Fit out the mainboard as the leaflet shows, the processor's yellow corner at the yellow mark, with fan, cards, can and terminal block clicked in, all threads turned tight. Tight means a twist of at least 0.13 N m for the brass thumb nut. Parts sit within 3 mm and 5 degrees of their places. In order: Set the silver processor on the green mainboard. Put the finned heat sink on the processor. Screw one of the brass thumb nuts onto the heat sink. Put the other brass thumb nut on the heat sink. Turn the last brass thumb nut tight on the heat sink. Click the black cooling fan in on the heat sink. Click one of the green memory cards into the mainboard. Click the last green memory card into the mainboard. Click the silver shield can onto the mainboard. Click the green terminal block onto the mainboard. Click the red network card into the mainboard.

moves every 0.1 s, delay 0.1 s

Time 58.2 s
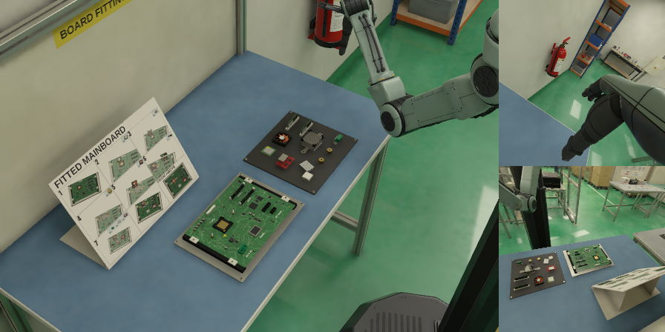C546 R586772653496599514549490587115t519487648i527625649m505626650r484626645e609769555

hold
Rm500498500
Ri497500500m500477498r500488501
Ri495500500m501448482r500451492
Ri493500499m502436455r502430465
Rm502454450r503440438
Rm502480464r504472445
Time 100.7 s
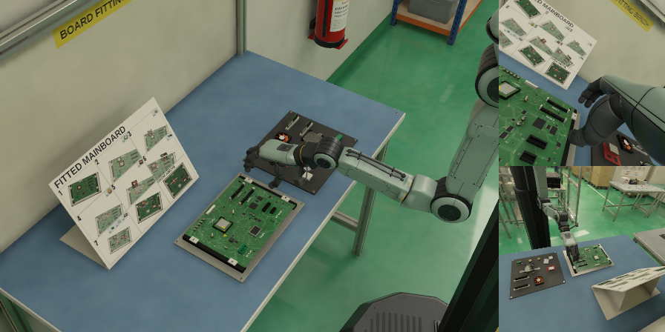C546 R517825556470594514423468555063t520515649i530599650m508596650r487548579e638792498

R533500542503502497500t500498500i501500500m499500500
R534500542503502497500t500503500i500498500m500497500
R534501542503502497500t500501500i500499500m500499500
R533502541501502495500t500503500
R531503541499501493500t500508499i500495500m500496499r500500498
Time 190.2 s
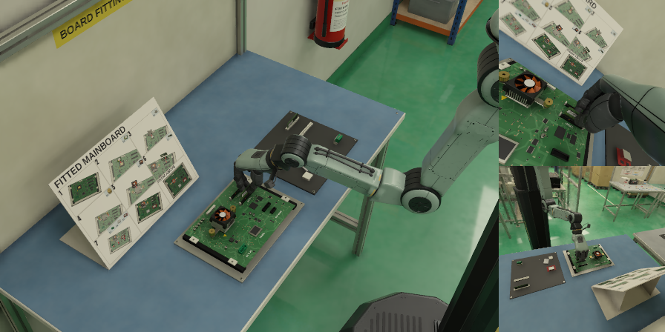C546 R503830543492600506419490558000t519548648i530564650m508565650r487551567e618789504

R500506500
R500506500
R501506500
R501507499
R501510499
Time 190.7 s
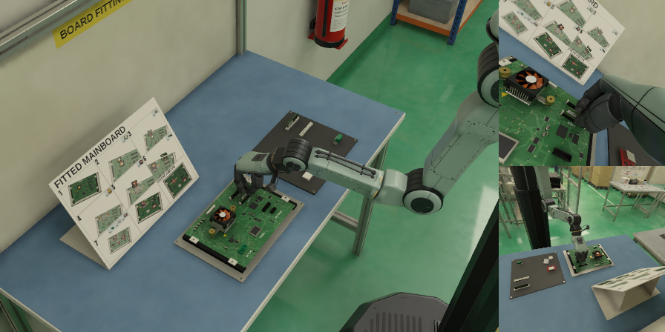C546 R503832543491599506419489557000t519548648i530564650m508565649r487551567e618789503

R502512499
R502514499
R502515499
R501512500
R501511500
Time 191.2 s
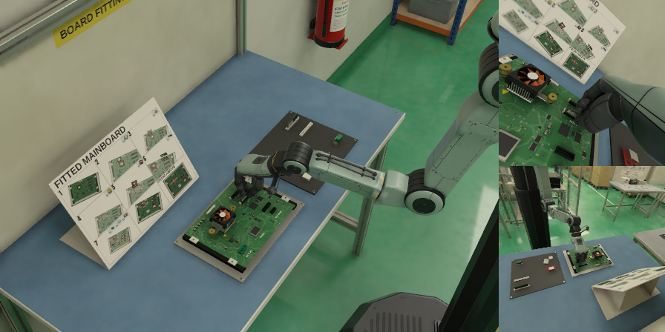C546 R503834543490599506419488557000t519548648i530564650m507565649r487551567e618789503

R501507500
R500503501
R500500501
R500497501
hold
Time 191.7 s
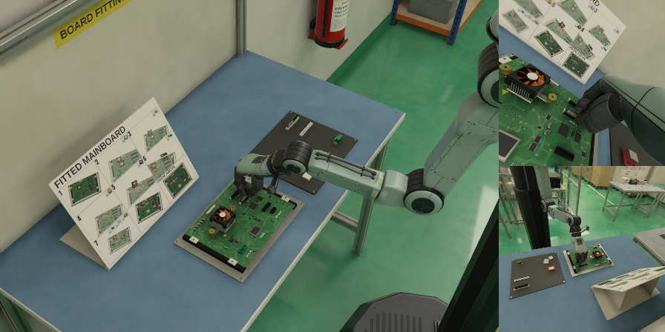C546 R503834543491599506419490557000t519548648i530564650m507565649r487551567e618790503

hold
hold
Rt501510497i499495498m500495498
Rt499500500i500499500m500499500
Rt500499500i500501500m500501500
hold
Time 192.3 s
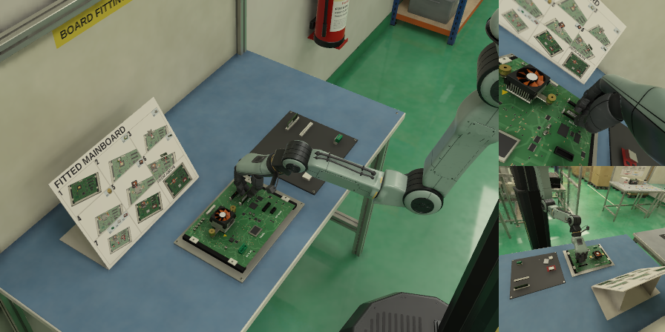C546 R503834543491599506419490557002t519545649i530565650m508566650r487551567e618789503

Rt500500499i500501499m500501499
Ri500502500m500501500
Rt500496499i500505500m500505500r500500501
Rt500495500i500506500r500498506
Rm500504500r500497507
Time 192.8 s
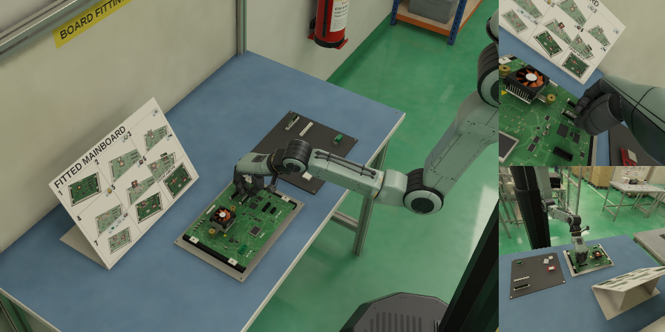C546 R503833543491599506419489558009t519542648i530570650m508570649r487550569e618789504

Rr500498508
R500494500r500500506
R500482501r500500505
R505477510501500502500
R513482526502500506500
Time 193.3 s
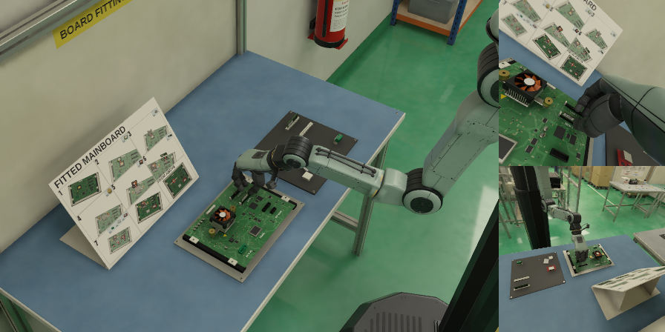C546 R504827545490599506419488557013t519540648i530572649m508572650r487548579e618789504

R520489538504500510500
R523493543506501513500
R524497545507501512500
R523498545507501508500
R521499546506501504500
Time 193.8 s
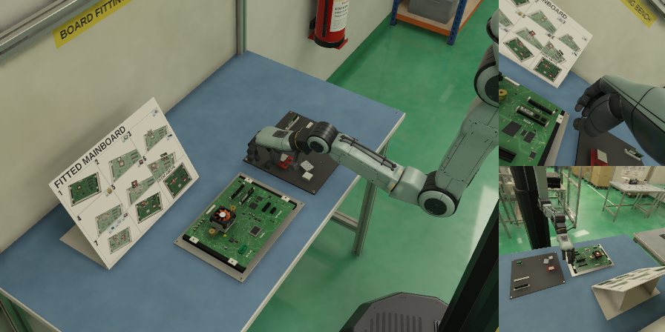C546 R515823568471595516423468556013t519540648i530572649m508572650r487548579e630791503

R520500547505501501500
R521501547504502499500
R521501546503502498500
R521501546503501499500
R521502546504501499500
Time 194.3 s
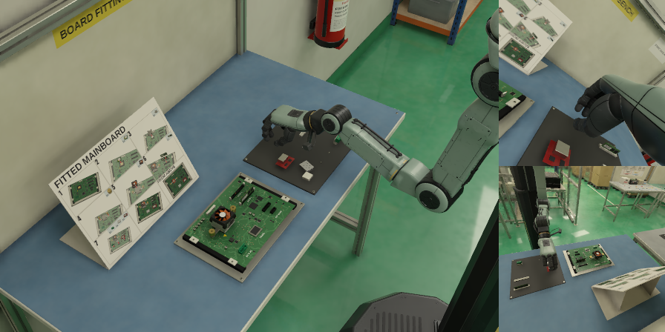C546 R526823594472593523424464555013t519540648i530572649m508572650r487548579e628791508

R520503546502502497500
R520504547499502494500
R519504546496501492500
R517505543491501490500
R514506537489501490500
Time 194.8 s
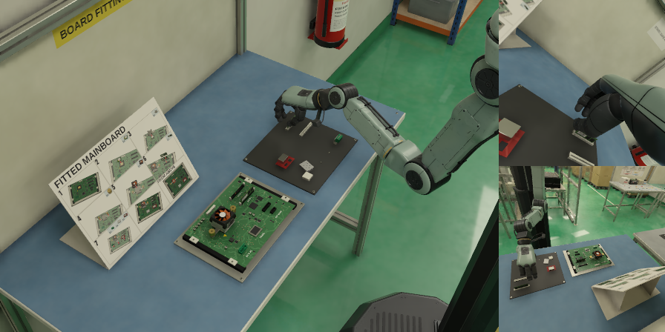C546 R537826619483597517422476558013t519540648i530572649m508572650r487548579e621787524

R512506532490500491500
R510507525492500493500
R507508518495500496500
R505509511
R503509505
